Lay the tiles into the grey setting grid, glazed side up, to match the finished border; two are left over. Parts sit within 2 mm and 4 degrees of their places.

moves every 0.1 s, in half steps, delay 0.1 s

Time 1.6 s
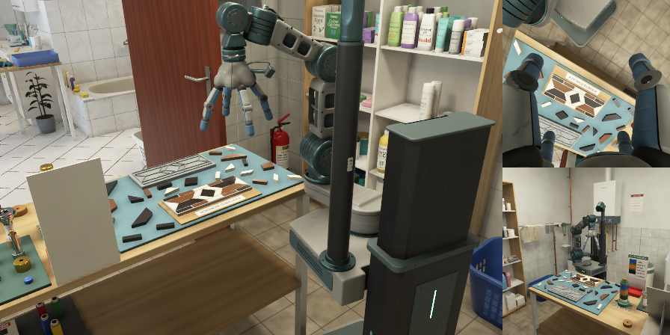C525 R486591522500600500408500462160t500407658i593500658m500593658r407500658e548558540

hold
R500494500
R500482500e500482500
R500466500e502464501
R500452500e500454500
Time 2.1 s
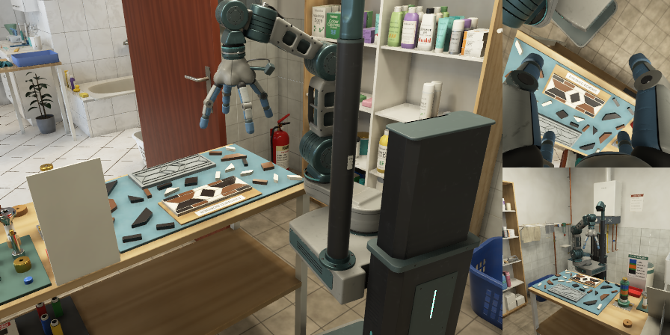C525 R486588522500600500408500462160t500407658i593500658m500593658r407500658e548557540

R502444501e495456497
R500450500e497458498
R500458500e500458500
R500460500e502458501
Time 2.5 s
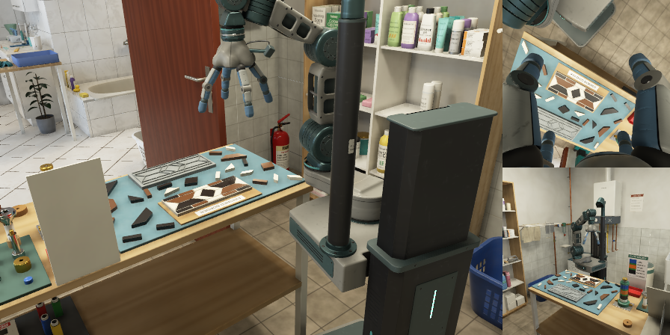C525 R486578522500600500408500462160t500407658i593500658m500593658r407500658e547548540

R500464500e503458502
R500476500e508462503
hold
hold
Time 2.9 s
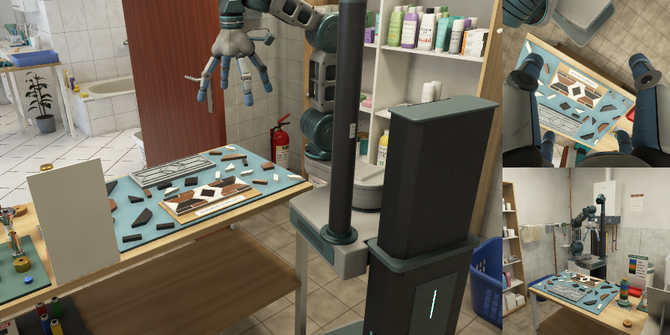C525 R486571522500600500408500462160t500407658i593500658m500593658r407500658e548539540

hold
hold
hold
B497500500
B486500500
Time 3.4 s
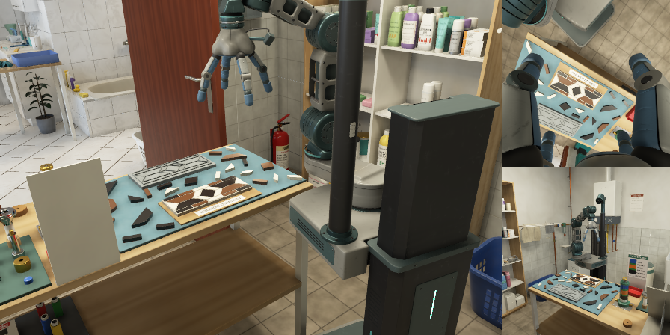C525 R486572522500600500408500462160t500407658i593500658m500593658r407500658e548539540

B471500500
B458500500
B450500501
B447500501
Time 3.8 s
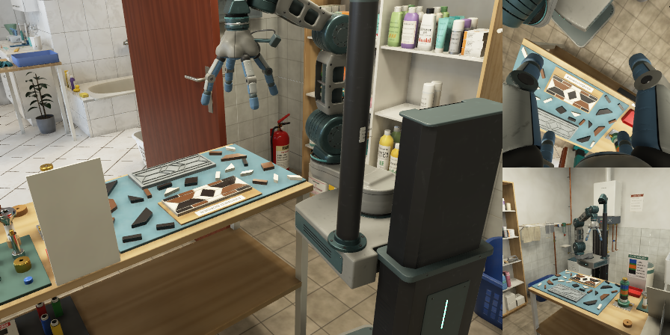C525 R491572511500600500408500462160t500407658i593500658m500593658r407500658e553539530

B449500500
B456500500
B469500500
B485500500
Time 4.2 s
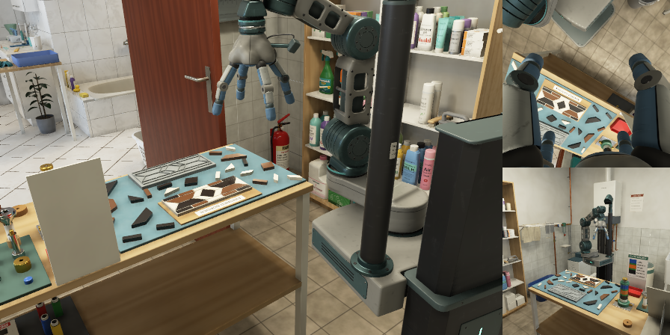C525 R499571490500600500408500462160t500407658i593500658m500593658r407500658e561539509

B497500502
B501500506
B501500513
B500500519
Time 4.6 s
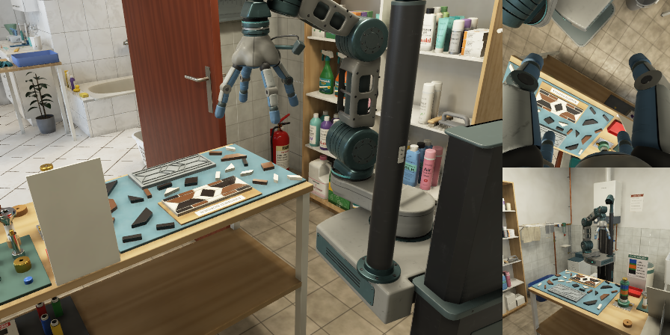C525 R500572487500600500408500461160t500407658i593500658m500593658r407500658e562539505

B500500525
B500500530
R501500498 B500500536
B500500541
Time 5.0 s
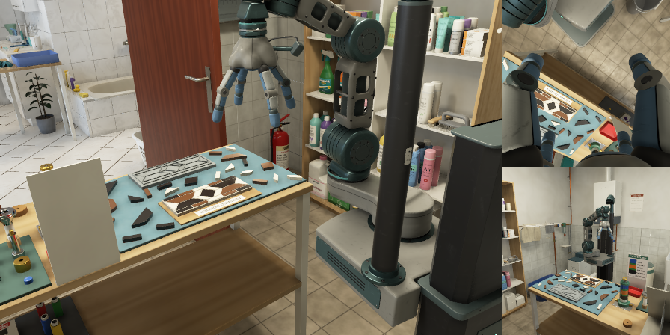C525 R499571480500600500411500455160t500407658i593500658m500593658r407500658e559539503

B500500545
B500500550
B500500555
B500500559
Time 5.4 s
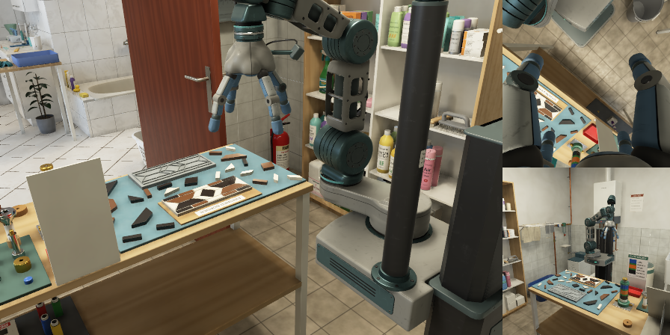C525 R497572466500600500418500443160t500407658i593500658m500593658r407500658e553539498

B500500563
B500500566
R500498497 B500500570
B500500573
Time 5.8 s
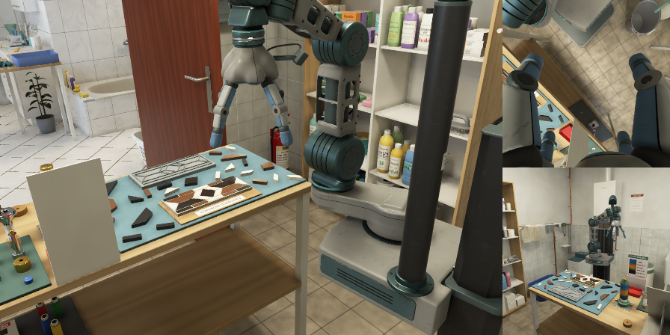C525 R497572448500600500431500428160t500407658i593500658m500593658r407500658e546539490

R500500500 B500500577
B500500579
B500500581
B500500582
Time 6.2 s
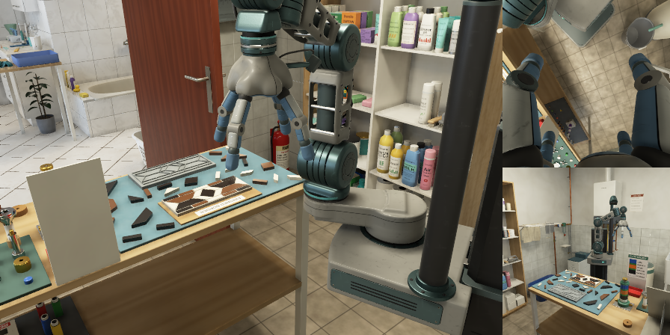C525 R502571425500600500449500414160t500407658i593500658m500593658r407500658e540539478

B500500583
B500500584
B500500585
B500500585
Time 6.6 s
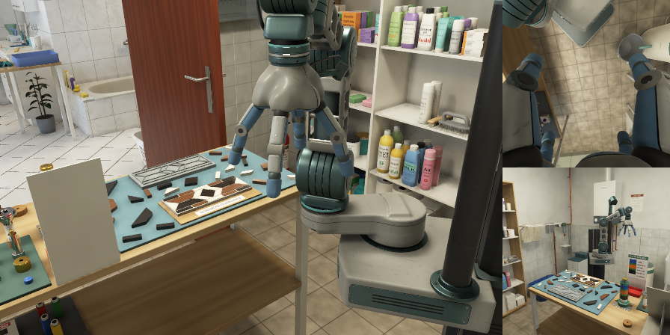C525 R513571404500600500473500404160t500407658i593500658m500593658r407500658e537539464

B500500584
B500500583
B500500581
B500500580
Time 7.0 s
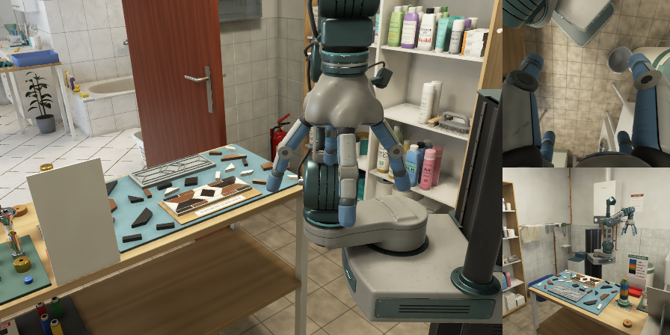C525 R530571385500600500498500400160t500407658i593500658m500593658r407500658e538539449

B500500578
B500500575
B500500572
B500500569
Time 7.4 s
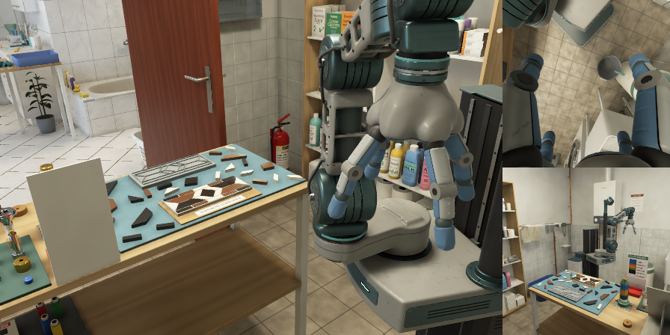C525 R550571372500600500522500402160t500407658i593500658m500593658r407500658e542539436

B500500565
B500500561
B500500557
B500500553
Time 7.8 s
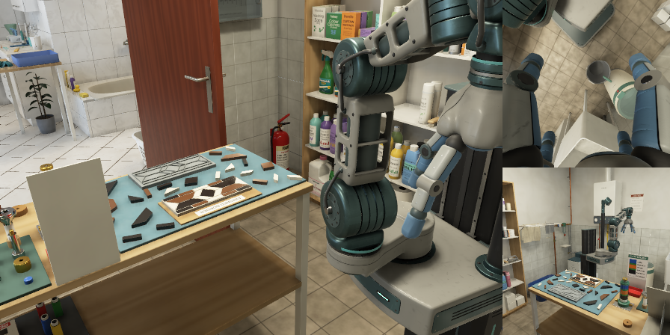C525 R568571365500600500541500409160t500407658i593500658m500593658r407500658e547539426

B500500548
B500500543
B500500537
B500500532
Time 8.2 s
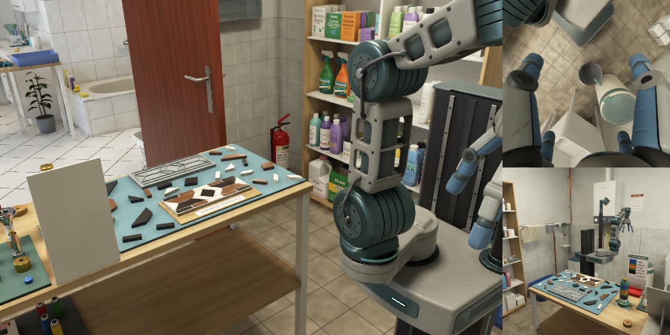C525 R583571363500600500555500416160t500407658i593500658m500593658r407500658e553539420

B500500527
B500500521
R497500500 B500500515
B500500510
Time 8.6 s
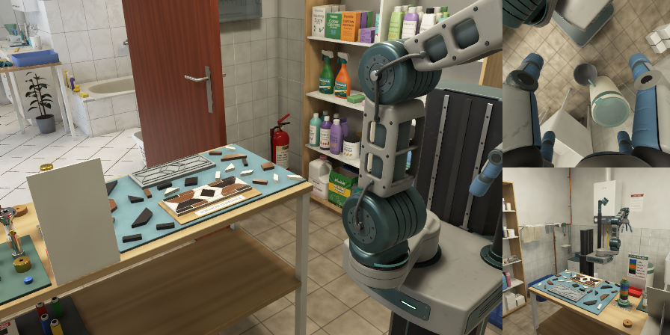C525 R591571362500600500562500421160t500407658i593500658m500593658r407500658e556539416

hold
B501500498
B503500490
B506500482
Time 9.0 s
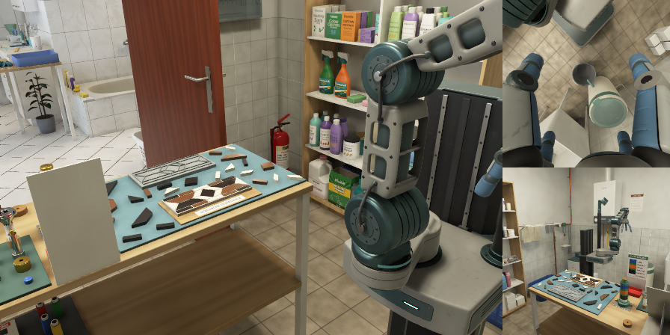C525 R592571362500600500563500422160t500407658i593500658m500593658r407500658e557539416

B508500475
B510500469
B512500463
R497500500 B515499457
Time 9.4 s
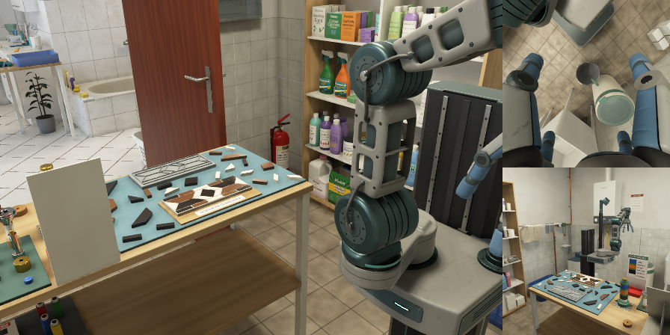C525 R583571360500600500558500418160t500407658i593500658m500593658r407500658e551539416

B517499451
B519499446
B520499442
B522499437
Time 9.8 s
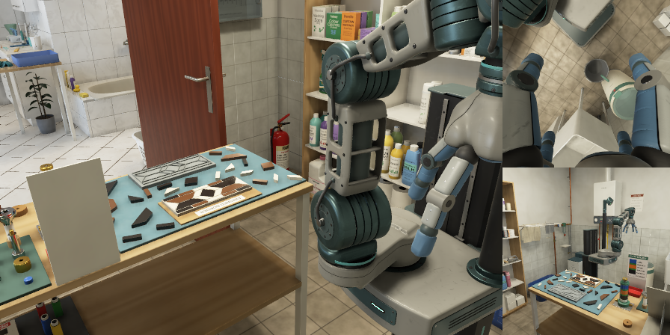C525 R562571359500600500545500411160t500407658i593500658m500593658r407500658e539539419

B524499432
B525498428
B526498424
R499498502 B527498423
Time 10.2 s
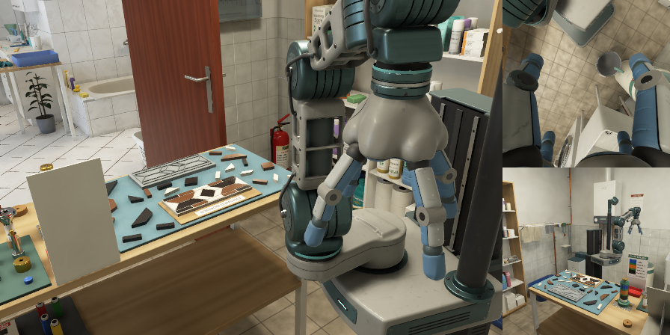C525 R533572361500600500525500403160t500407658i593500658m500593658r407500658e523539425

B528498421
R499500502 B528498419
B528498418
B528497418
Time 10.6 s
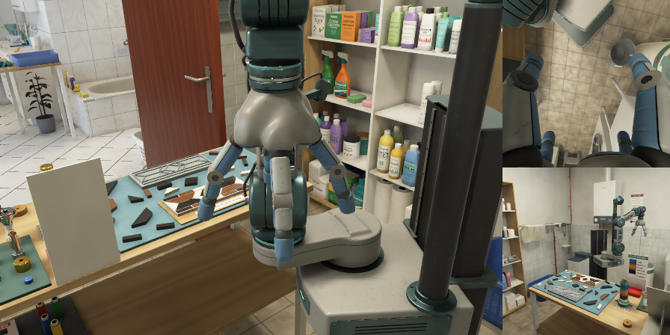C525 R501571372500600500501500400160t500407658i593500658m500593658r407500658e507539437

B529497418
B529497420
B528498422
B526498424
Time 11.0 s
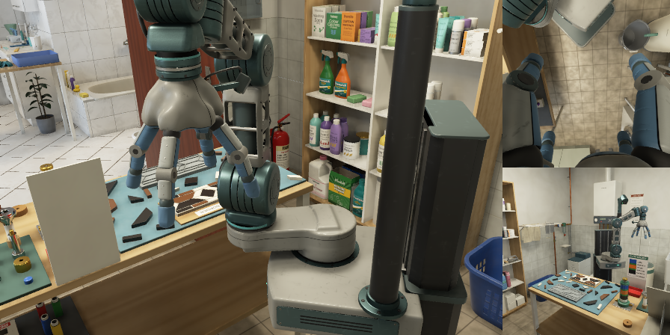C525 R471571392500600500475500403160t500407658i593500658m500593658r407500658e493539453

B526498426
B525498428
B524498432
B522498436
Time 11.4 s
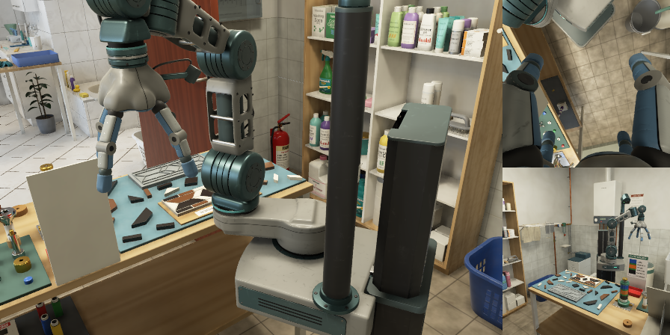C525 R449571416500600500454500411160t500407658i593500658m500593658r407500658e485539470

B521498441
B519498446
B517498452
R501500498 B515498457
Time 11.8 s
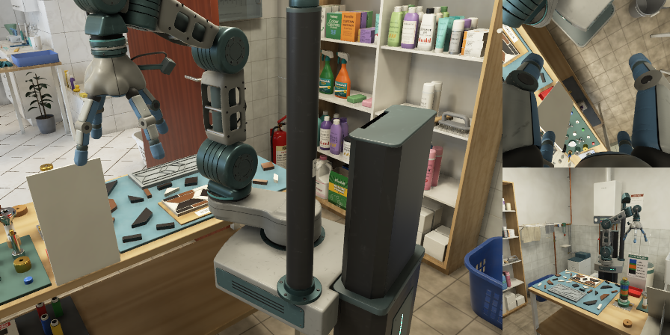C525 R435571439500600500438500422160t500407658i593500658m500593658r407500658e481539485

B513499463
R501500498 B511499470
B508499475
B506499481
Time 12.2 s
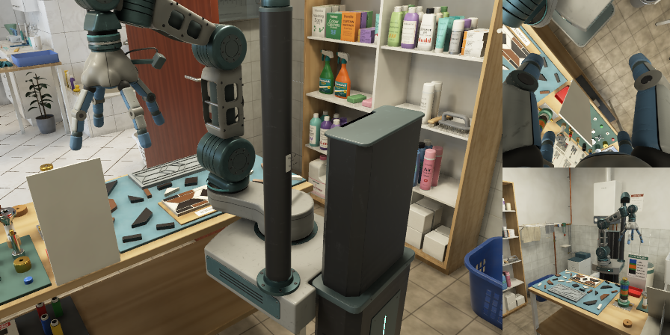C525 R429572454500600500429500430160t500407658i593500658m500593658r407500658e480539494

B504499488
B501499495
R500500497
hold
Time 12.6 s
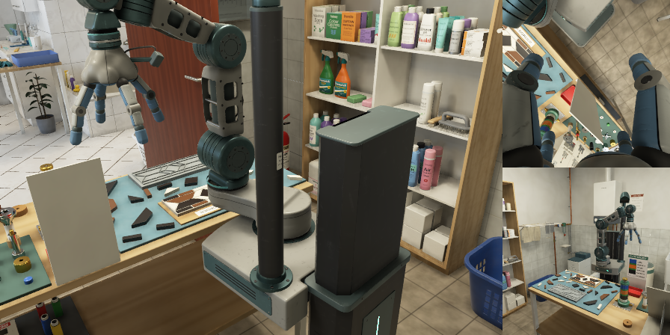C525 R428572459500600500426500432160t500407658i593500658m500593658r407500658e480539497

hold
hold
hold
hold
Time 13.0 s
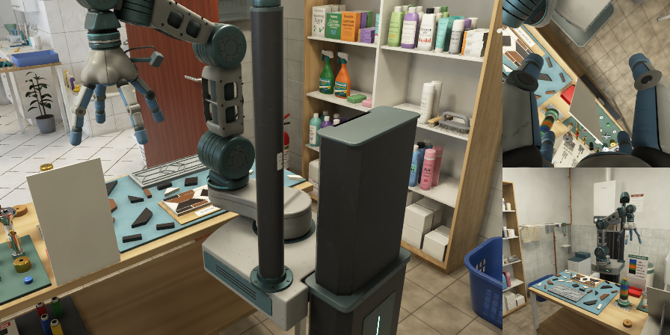C525 R428572458500600500426500432160t500407658i593500658m500593658r407500658e480539497

Ri502500499r498500499 B500500500
Ri510500495r490500495
Ri519500490r481500490
Ri518500490r482500490
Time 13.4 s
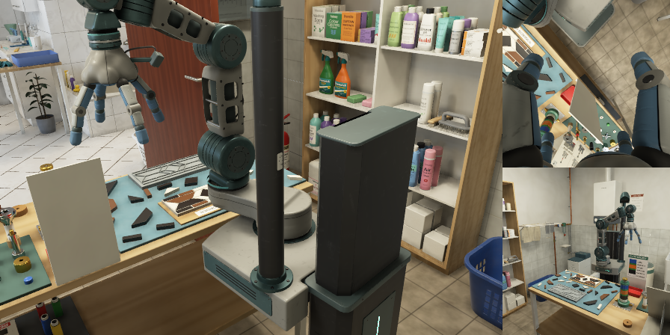C525 R428571458500600500426500432160t500407658i599500655m500593658r401500655e480539497

Ri519500487r481500487
Ri515500488r485500488
hold
hold
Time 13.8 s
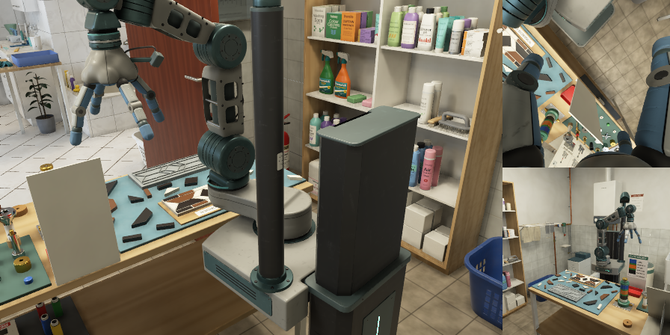C525 R428571458500600500426500432160t500407658i620500641m500593658r380500641e480539497

hold
R505516506500504500500t500512500m500488500
R510530514500510500500
R517534527500516500500t500511499m500489499
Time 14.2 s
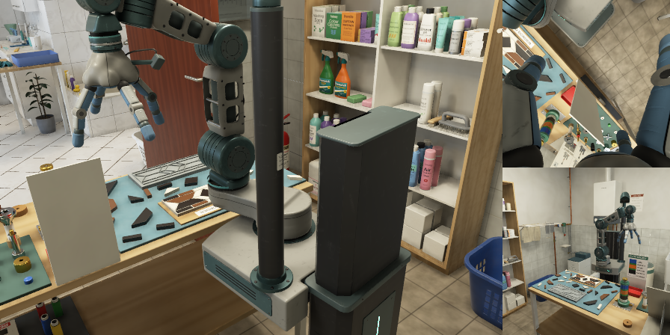C525 R429574459500600500425500434154t500414658i624500638m500587658r376500638e481539498

R523532536500524500500t500510499m500490499
R532530548500532500500t500511500m500489500
R537528556500538500500t500512500m500488500
R539528559500540500500t500513500m500488500
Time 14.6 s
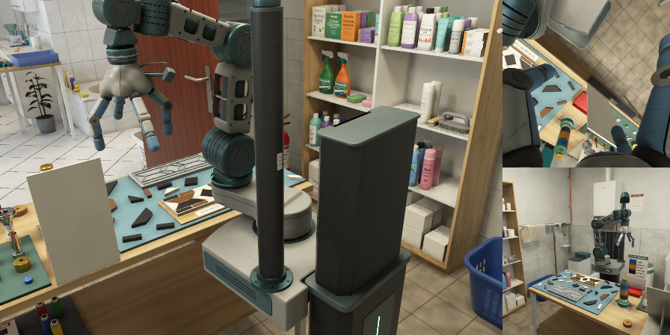C525 R434581468500600500413500450127t500428657i624500638m500574658r376500638e489539505

R539530559500540500500t500512500m500488500
R538530557500538500500t500512500m500488500
R538530557500538500500t500512500m500488500
R539530559500538500500t500512500m500488500
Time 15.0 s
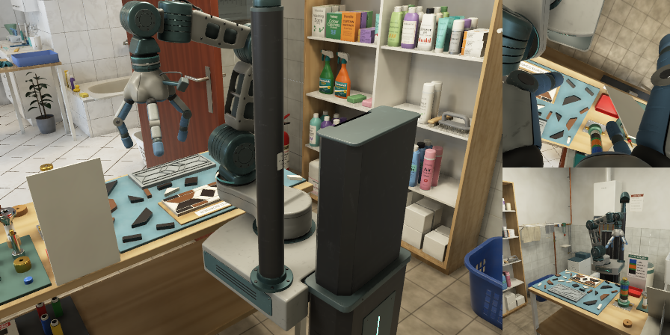C525 R442587480499600500403499477097t500443657i624500638m500559658r376500638e501541513

R539528559500540500500t500512500m500488500
R539528559501540498500t500512500m500488500
R537530558501540498500t500512500m500488500
R537530558500540500500t500512500m500488500
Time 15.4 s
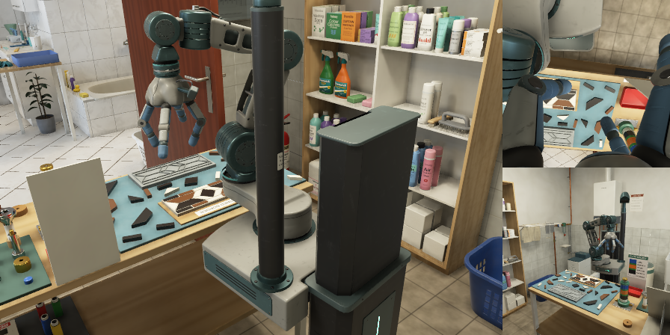C525 R450594493500600500400500506067t500459657i624500638m500545658r376500638e514545517

R540530558500538500500t500512500m500487500
R540528558500538500500t500510500m500487500e555508495
R537530558500540500500t500505500m500489500e550502492
R539530559501540498500t500503500m500494500e548498485
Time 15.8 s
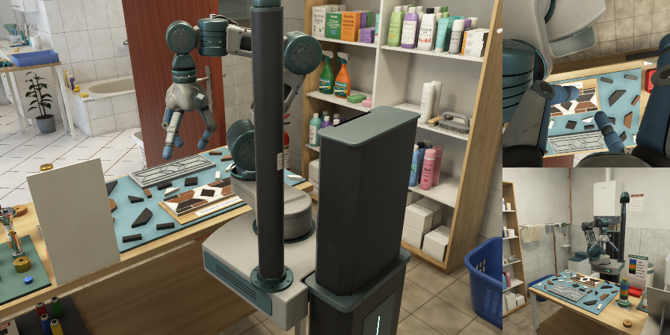C525 R458600505500600500406500535038t500473658i624500638m500530658r376500638e527548517

R538530557500538500500t500503499m500496498e545496485
R538530557500538500500t500507497i499500502m500491496r501500502e542496479
R539530559500540500500t500501500i500500501m500499500r500500501e535498471
R539530559500540500500t500498501
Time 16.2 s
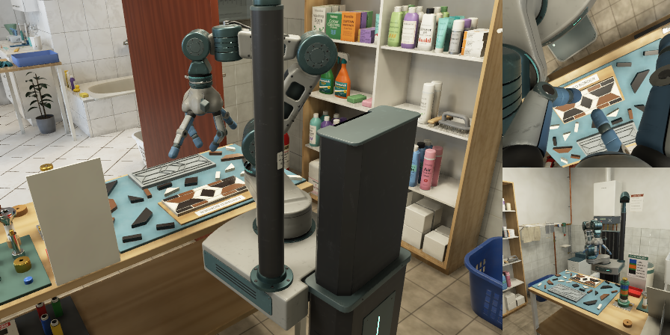C525 R466607518500600500420500560025t500478656i624500638m500522656r376500638e537547513

R537530558500540500500i501500499r499500499
R537530558500540500500
R538530557502538501500
R538530557503538500500
